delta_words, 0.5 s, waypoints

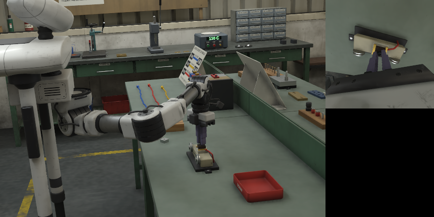R 119 587 1628, -1 100 -1, 58 0 -81, 12. Base. Camera 675, -1 27 96, 100 5 0

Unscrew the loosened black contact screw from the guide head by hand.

R down 3 cw 18 open 15 B500500500
